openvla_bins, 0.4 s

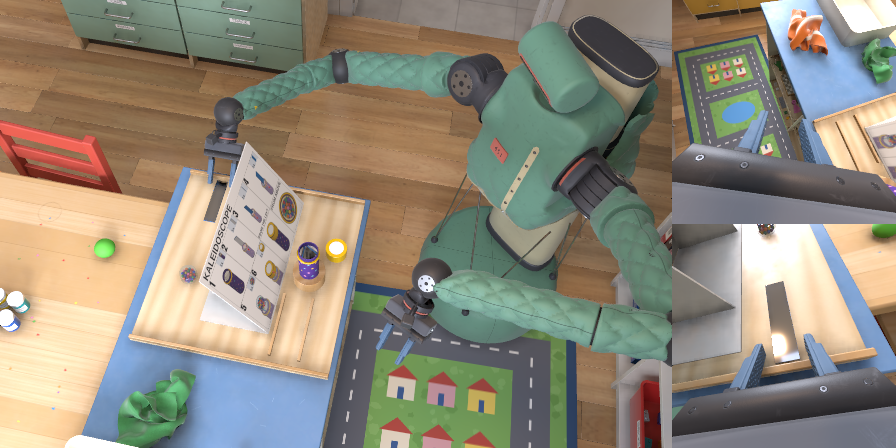R -346 -128 2047, -15 96 23, -98 -17 8, 54. L 123 289 1541, -40 83 39, -76 -54 37, 44. Base. Camera 1744, 2 -50 -87

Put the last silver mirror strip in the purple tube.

128 130 129 128 128 128 114 128 128 128 128 128 128 102 128 128 128
